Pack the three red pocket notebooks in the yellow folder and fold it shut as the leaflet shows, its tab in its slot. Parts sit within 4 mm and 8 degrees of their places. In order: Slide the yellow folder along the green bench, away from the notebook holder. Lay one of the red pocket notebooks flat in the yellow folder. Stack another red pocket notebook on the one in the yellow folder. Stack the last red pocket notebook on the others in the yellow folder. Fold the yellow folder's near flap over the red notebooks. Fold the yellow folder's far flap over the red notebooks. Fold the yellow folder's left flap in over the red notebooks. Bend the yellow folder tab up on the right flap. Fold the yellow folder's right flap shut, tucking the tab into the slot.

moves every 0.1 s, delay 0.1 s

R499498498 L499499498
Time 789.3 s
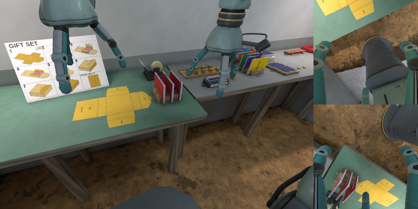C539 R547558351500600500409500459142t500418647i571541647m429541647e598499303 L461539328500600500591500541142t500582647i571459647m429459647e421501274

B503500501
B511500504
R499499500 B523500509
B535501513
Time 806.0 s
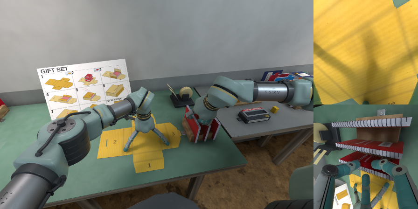C539 R544609363491587549464543417027t500479647i518511647m482511647e616551313 L487640358500600500484500599142t500609627i594445630m405446629e447569301

R499513498t500505500i495497500m505497500 L489501462i502499498m498499498
Rt500505500i495497500m505497500 L488500458i502500499
Rt500505500i495497500m505497500 L488500457500499500500
Rt500505500i495497500m501500500 L488500458500499500500
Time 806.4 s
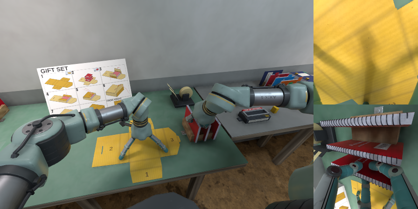C539 R544614363491587549464543417015t500485647i513507647m486508647e616552314 L484640348500600500483500599142t500610627i597444628m404445628e435569301

Rt500500499i494497499 L489500462500499500500t500499500
Rt500499499i494497499 L491499469
R500499499i494497499 L493497477i499500501
R500498499i494497499 L496491486i498500501m500499499
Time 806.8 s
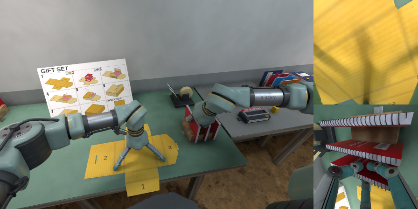C538 R541611362491587549464543417013t500485646i510505647m485508648e613549314 L479637337500600500482500598142t500609627i597445628m404445629e422566297

R500496499t500503499i494498497m507497497 L497484492500499500500t500495504i494503504m504502503
R500491499t500509496i487494491m515492492 L496475496499497500500t500487511i487507509m512506509e496489500
R499484499t500515492i480490485m523487486 L493468496497495499500m511506509
R499473498t500514492i479490484m524487484 L487465495494490498500t500488509i489506508m510506508
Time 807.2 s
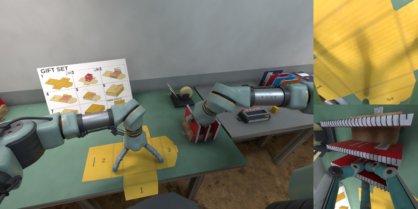C539 R544613363491587549464543417007t500489645i507501646m486507647e616552314 L480636335500600499481501598142t500601634i588449634m411449634e421567298

R498464498501499500500i480492486 L481464494492486496500t500489508i491505507m507504505
R495459497503496500500i481493487m523487485 L477466493490482496500t500489507i490506508m511507508
R491460497504491499500 L476467493489480495500t500490506i490506507m513507507
R485467497508483499500t500512494 L477468494488479495500t500491504i490506506m512507506
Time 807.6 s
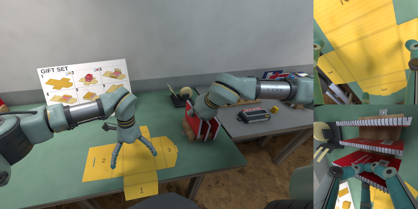C539 R544604363490586550465544417005t500490644i506500645m487507647e616550313 L475626333504600492467509594142t500587644i577455642m422455642e417563297

R481475498511475498500 L479469494488479495500t500493502i495503503m505503503
R478482499515466498500 L482470496488478495500t500495501i497502501m504502501
R477487499518460497500i480494487 L484471496488478495500t500502499i497502501m503502501
R476489497520454497500t500512493m522486485 L487472497488478495500t500501500i488507504m513508503
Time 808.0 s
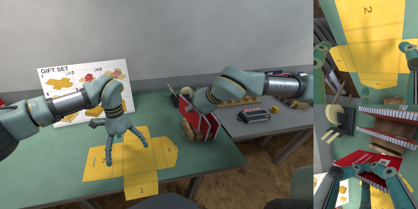C538 R535593362478581555489554416005t500490644i506500645m487507647e615546311 L467614331512597481448522582142t500579647i570459646m431460647e409556293

R476490493521451497500 L490473498488478495500t500502500i498501500m501500500
R475492486522449498500 L492474499488479495500t500495502i497502501m503502501
R475493479523449498500i480495488 L495475501488479495500t500497500i504498498m495497498
R474493472523448498500 L498476501488479495500
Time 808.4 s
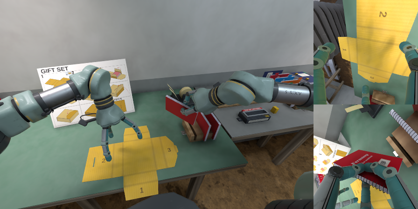C538 R527591360453570553530569434005t500490644i506500645m487507647e620550305 L464606331523594473432535565136t500579647i565462648m436463648e406555292

R472494467523448498500 L501477502488478494500
R471494465523448498500m522485485 L503477503488478494500
R470495465523449498500 L505479504488478495500
R470496469523450498500e492495512 L508480505488479495500e504501502
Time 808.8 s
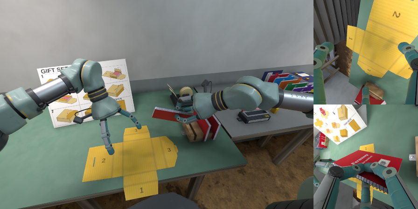C539 R521592351430562536557579476005t500490644i506500645m487507647e626555300 L467602333535588468422546543139t500578646i568461647m433461646e407557293

R471497473522451498500e486492520 L511481506488480495500e509507505
R471498478522451498500 L514482506488480495500e510507504
R472499481522451498500 L516483507488479495500
R471499482520455498500 L519483508489479495500
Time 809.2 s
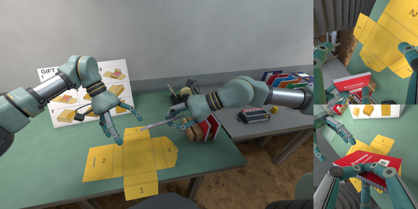C538 R509590342420559510559577525005t500490644i506500645m487507647e620551304 L468594334546582466418554519140t500578646i568461647m433461646e406556293

R470500482517460498500 L522483510489480495500
R472501482513470499500 L525484510491482496500
R476501483509479499500i480496488 L526485510492485496500
R483500487506488500500 L523488508494488497500
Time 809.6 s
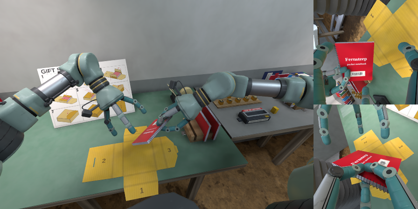C538 R501590337421561488544568559005t500490644i506500645m487507647e612548315 L475589337557576468419559495140t500578646i568461647m433461646e410558294

R489500491 L518490506495491498500
R494499494 L511494503
hold
hold
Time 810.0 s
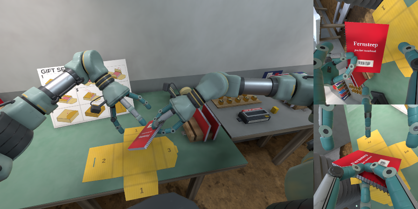C538 R497591334422561484539566564005t500490644i506500645m487507647e608548318 L481587340561573469421560485140t500578646i568461647m433461646e414558295

hold
hold
Rt500512493i481497489 L503501497501500500500
L506505495502501500500
L512511492504502500500
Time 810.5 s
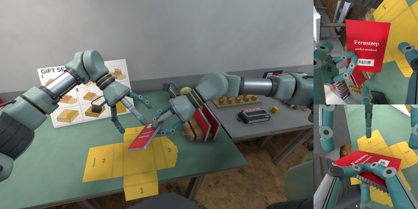C538 R497591334422561484539566564005t500490644i506500645m487507647e608547319 L481587340561573470421560484140t500578646i568461647m433461646e415558296

L517516490505503501500
L520519489505503501500
L520520489
L517517490503501500500
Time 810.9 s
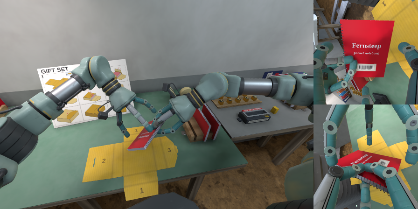C538 R497591334422561484539566564005t500490644i506500645m487507647e608548319 L486592338560575471420560489140t500578646i568461647m433461646e415562295

L513514492t500494500i496502500m504502500
L508508494m505503500
Ri481498489m522484484 L504505496t500494500i496502500
Li496502500m504503500
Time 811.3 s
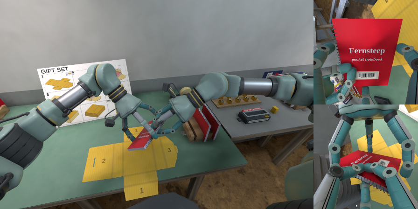C538 R497591334422561484539566564005t500490644i506500645m487507647e608548319 L490596336560575472420560491130t500572646i564463647m437464647e416567295

Lt500501500i496502500m504503500
Lt500504500i496502500m504503500
Lt500501500i499500500m501500500
Lt500495501i495503501m506503501
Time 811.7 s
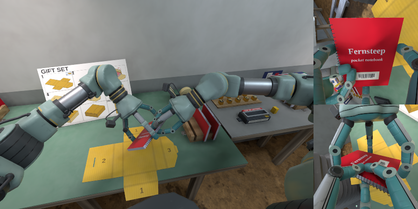C538 R497591334422561484539566564004t500490644i506501645m486507647e608547319 L491597336560575473420560491126t500574646i561465647m440466646e416567295

Lt500490502i489506502m512506502
Lt500489502i486509502m515508502
Ri481492486m523488485 Lm515508502
hold
hold
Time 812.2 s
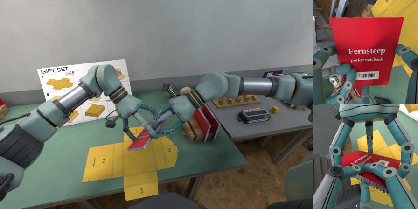C538 R497591334422561484539566564004t500490644i506500645m487507647e608548319 L491597336560575473420560491121t500570647i559466647m442467647e416567295

Rt500509495i484494489m520489487
Rt500500499i496501496m509495494
Rt500489502i511509501m497503499
Rt500485502i516512502m492506500
Rt500485502i517513502m491506500
Rt500492501i511508502
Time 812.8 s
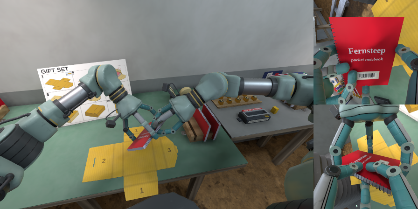C538 R497591334422561484539566564018t500482646i513506645m484509646e608548319 L491597336560575473420560491121t500570647i559466647m442467647e416567295

Rt500498500i504503500m497502500
Rt500501500
Ri499499500m501500500
R501498498 Li487506502m512507501
R504494497
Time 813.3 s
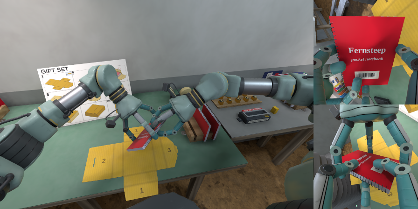C538 R497591334422561484539566564035t500475646i522513646m478513646e608548318 L491597336560575472420560491121t500571647i559466647m443467647e416567295

R510488496
R518481496 L498500498500501500500
R525476496499502500500 L496502497501503500500
R530475499497507500500 L493506496502507500500t500490501i489508501m512508501
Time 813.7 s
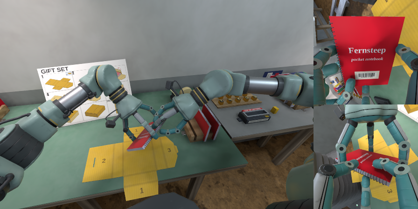C538 R500587334422561484539566564035t500475646i522512646m478513646e610547316 L491597336560575472420560491120t500571647i557466647m443467647e416567295

R531479502494513501500 L490509496505512500500
R531484507490521501500 L488513495508521499500
R530490512487530502500 L487514495512530498500
R530494515483537502500 L487515495515538498500i490507502
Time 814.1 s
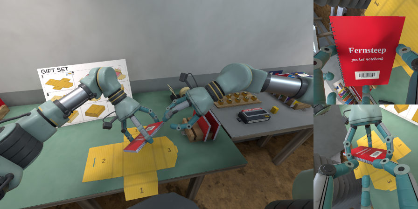C538 R510582335420560492547570554034t500475646i522512646m478513646e618549308 L488600335556577468420560505120t500571647i557466647m442468647e416567295

R530498517481543503500 L489515496518544497500
R530500518480547503500 L490515495519548497500
R530501520479549503500 L490515495520550497500
R530503524479550503500 L491515495520551497500m511507502
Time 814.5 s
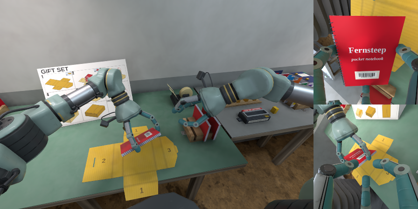C539 R522584342420558516560578515034t500475646i522512646m478513646e628555297 L487609335542582460435558550120t500571647i558466647m443468647e422564298

R530504528478550503500 L491515495521551497500
R531507531478550503500 L492515495520551497500
R531508532478551503500e500500500 L493515495520551497500e508492502
R530510530479551503500e495498510 L494515495520551497500i490508502m510508501
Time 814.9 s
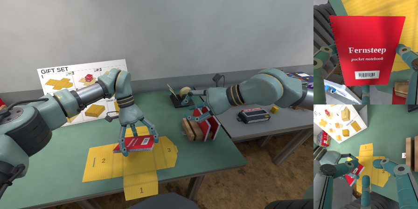C539 R531586352434563541553578466034t500475646i522512646m478513646e630557292 L483614334523589461474544586120t500571647i558466647m443468648e427559300

R528511526479551503500 L495515495520551497500
R526513520479551503500 L496515495520551497500
R524515514479551503500 L496515495520550497500
R523517508480550503500e484489525 L497516495520548497500
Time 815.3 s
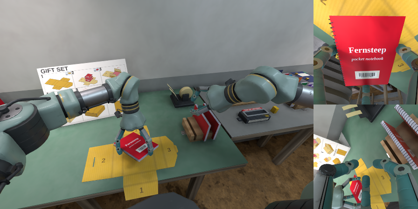C539 R541590360457572554523567429034t500475646i522512646m478513646e629556295 L482619333508596472524525594120t500571647i558467648m443468648e427557300

R523519504481548503500e484489524 L498516494518545497500
R523520504483542502500e486490521 L499515495516539498500
R524522506486535502500 L500514495512531498500
R522520508489526501500 L500512496509522499500
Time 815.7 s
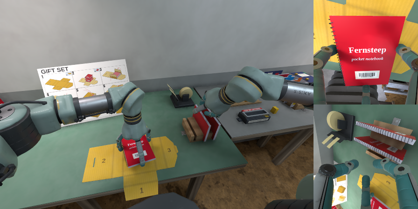C539 R549597362481582554482551416034t500475646i522512646m478513646e625553302 L481625332501599489565508575120t500571647i558467648m443468648e423557299

R518516507492518501500 L500508497505514499500
R512511505 L500505498t500489502i490509501
R507505503498505500500
L500500498501501500500
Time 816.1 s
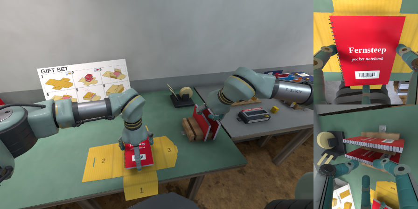C539 R555603364490586549465543417034t500475646i522512646m478513646e623553304 L481628332501600494576503564120t500571647i558467648m443468648e421558298

hold
L499498498
hold
R499499498
hold
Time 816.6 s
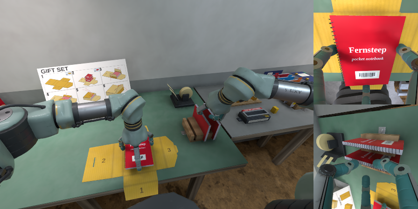C539 R555603365491587549464543417034t500475646i522512646m478513646e623553304 L481628332501600495577503564120t500572647i558467648m443468648e421558298

hold
R499503498 L500501499
R499508499 L500504499t500488502i491509501m509508500
R499517499 L500509499499500500500
R500523499t500504500i497498500m503498500 L500513499
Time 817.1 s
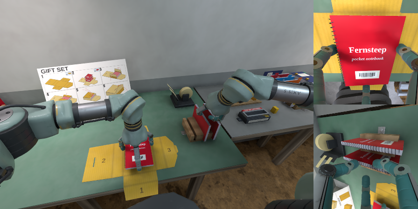C539 R555605365491587549464543417034t500475646i522512646m478513646e623553304 L481629332501600495577503564120t500572647i558468648m443469647e421558298

R500525498i496498500m504497500 L500515499
R500523498t500504500i496498500 L499515499
R500516498t500504500i496498500m504497500 L499511499
R499509498t500504500i496498500m504498500 L499507499t500491502i493506501m506506501
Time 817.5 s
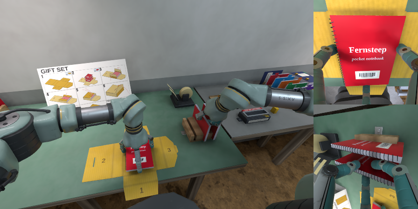C539 R555612365491587549464543417026t500479646i518510646m482511646e623555304 L481633332501600494577503564120t500572647i558468647m443469647e422561299

Rt500504500i496498500m504498500 Lt500497501i498502501m502502501
R499501499t500504500i496498500m504498500 L500501498t500501500i501500500m499500500
Rt500504500i496498500m504498500 Lt500502500i502499500m498499500
R500499499t500504500i496498500m504498500 Lt500503500i503499500m497498500
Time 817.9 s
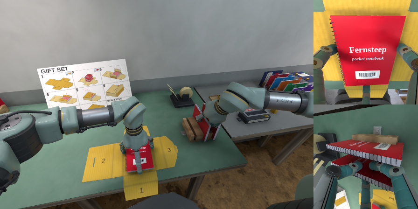C539 R555614365491587549464543417017t500484646i514508647m486508647e623555304 L481635332501600494577503564123t500574647i559467648m441468647e422563299

Rt500500501i496498500m500500499 Lt500504500i504498500m496498500
Rt500499500i495497500 Lt500505500i508495500m492494500
Rt500506497i492496496m509495496 Lt500503500i506496500
Rt500513493i485492490m517490491 Lt500501500
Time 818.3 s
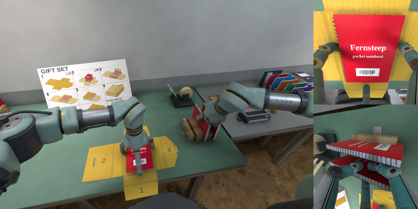C539 R555614365491587549464543417014t500485647i511506647m485508646e623555304 L481635332501600494577503564137t500579647i566463647m435464647e422563299

Rt500518491i480489485m524487486 Lt500499500i500499500m499498500
Rt500515492i482491487 Li500499499
Rm522487486 Lt500499500
Ri485495490 L499497499
L499491499
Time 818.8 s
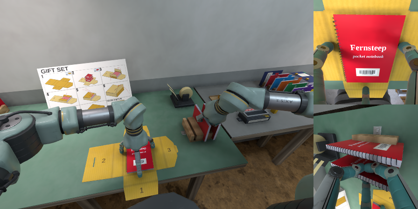C539 R555614365491587549464543417005t500490645i506501643m488508646e623555304 L481635332501600494577503564140t500579647i567461647m432461647e422563299

L498485498
R500496499 L495477497499499499500
R500494499 L490472496498498497500
R499488499 L484470496496496495500
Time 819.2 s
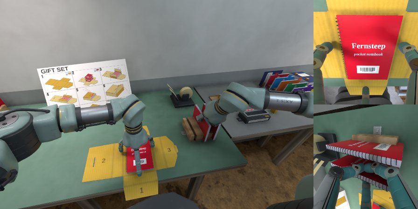C539 R555614365491587549464543417005t500490645i506501643m488508646e623555304 L481632332501600494577503564140t500578647i568461646m432461647e421561298

R499482498 L480470495495495494500
R498471498 L477471495495495493500
R498463497501499499500 L477472494495495492500
R494459495502495499500 L479473495494495491500
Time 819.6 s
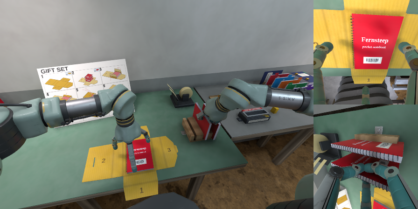C539 R555610365491587549464543417005t500490645i506501643m488508646e623555304 L476623331507599490574502567140t500578647i568461646m432461647e415556296

R488461492504490499500 L481474495494494491500e477498489
R481469490508482499500 L483475497494494491500e483499492
R475477489511474498500m520485486 L485475497494494492500e485498492
R472484491515466498500e505503489 L487476498494494492500
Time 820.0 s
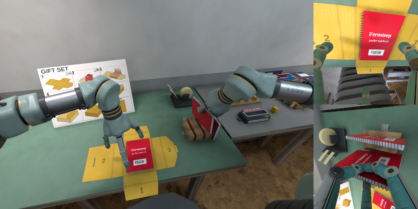C538 R550596363487585551472546416005t500491645i507500643m489509646e621550304 L468613329517597485569500572140t500578647i568461646m433461647e405552292

R470488493518459497500 L489477499494494492500
R469489493520453497500i484496490 L492477500495495491500
R469491490522451497500 L494478501494495491500
R468493484522449498500 L496480501494495491500
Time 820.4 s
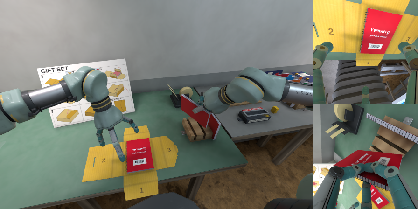C538 R541592361469577556506560420005t500491645i507500643m489509646e623551300 L464605329526594480565498576140t500578647i568461646m433461647e401550289

R467493478523449498500 L498480503494494491500
R465493473522449498500 L501481503494494492500
R464494470523449498500i484497490 L503481504495494491500
R463495469523449498500m519485486 L505482505495494492500
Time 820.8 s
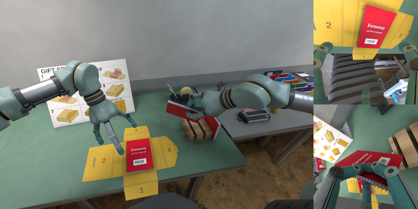C538 R530590356442566548544574450005t500491645i507500643m489509646e626554295 L464600330536590476560498580140t500578647i568461646m433461647e399550289

R463496470523449498500 L508483506494494491500
R463497473523449497500 L510484507494494492500
R463497476523448497500 L513484508494495491500
R464498479522449497500m519484486e474487537 L515485508495495492500
